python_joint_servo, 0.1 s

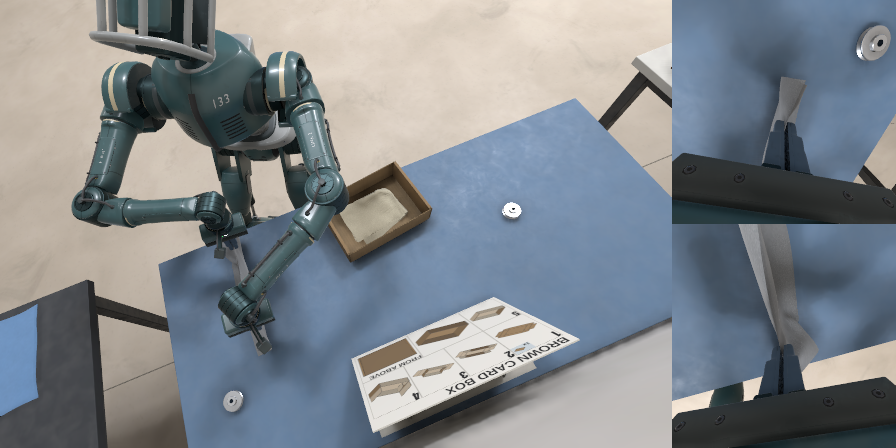R joints 81 8 -89 101 -102 99 67, 377 19 876, 6 -13 -99, 42 -90 14, 2. L joints 89 22 -96 61 96 -76 -116, 601 122 876, 6 -13 -99, 42 -90 15, 2. Torso joints 348. Base. Camera 724 438 1776, -41 -12 -90, -5 99 -11
right.servo_j([1.416, 0.148, -1.547, 1.763, -1.779, 1.730, 1.172])
right.gripper.move(0.002)
left.servo_j([1.547, 0.377, -1.676, 1.070, 1.670, -1.325, -2.024])
left.gripper.move(0.002)
torso.move(0.348)
base.move(0.000, 0.000, 0.000)

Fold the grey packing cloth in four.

right.servo_j([1.405, 0.085, -1.581, 1.726, -1.803, 1.740, 1.202])
right.gripper.move(0.004)
left.servo_j([1.521, 0.445, -1.665, 1.138, 1.662, -1.279, -2.028])
left.gripper.move(0.004)
